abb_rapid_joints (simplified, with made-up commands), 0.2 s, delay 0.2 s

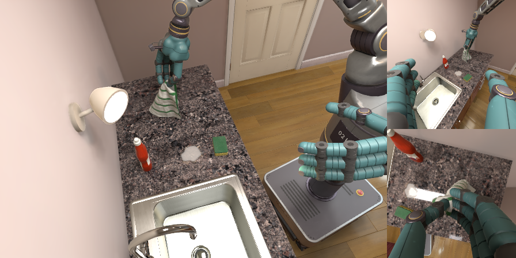R joints 8 35 -29 80 14 42 48, 784 -588 257, 32 1 -95, 3 -100 0, 0, tips 0 -19 233, 37 7 234, 0 9 236, -37 2 234. L joints 5 -3 -9 131 70 51 -46, 591 94 540, 51 -79 -34, -86 -48 -17, 202, tips 0 120 232, 37 -117 234, 0 -117 234, -37 -117 234. Torso joints 228. Camera 1038 306 1098, -22 -55 -81, -90 44 -5
T_ROB_R: MoveAbsJ [8.3,34.6,-29.1,80.4,13.7,42.3,47.5], v10, fine, tool0;
T_ROB_R: g_MoveTo 0.0;
T_ROB_R: Set_thumb [0.0,-19.3,232.6];
T_ROB_R: Set_index [36.8,7.4,233.9];
T_ROB_R: Set_middle [0.0,8.8,236.1];
T_ROB_R: Set_ring [-36.8,2.4,233.8];
T_ROB_L: MoveAbsJ [5.1,-3.5,-8.5,130.6,69.8,50.5,-45.7], v10, fine, tool0;
T_ROB_L: g_MoveTo 201.7;
T_ROB_L: Set_thumb [0.0,119.6,231.8];
T_ROB_L: Set_index [36.8,-116.9,234.5];
T_ROB_L: Set_middle [0.0,-116.9,234.5];
T_ROB_L: Set_ring [-36.8,-116.9,234.5];
Set_torso [228.5];

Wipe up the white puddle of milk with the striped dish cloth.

T_ROB_R: MoveAbsJ [5.7,32.9,-29.0,76.7,13.6,45.1,50.0], v200, fine, tool0;
T_ROB_R: Set_thumb [0.0,-12.6,230.2];
T_ROB_R: Set_index [36.9,7.4,233.8];
T_ROB_R: Set_middle [0.0,2.1,233.7];
T_ROB_R: Set_ring [-36.9,2.3,233.8];
T_ROB_L: MoveAbsJ [5.1,-3.6,-8.5,130.7,69.8,50.4,-45.7], v10, fine, tool0;
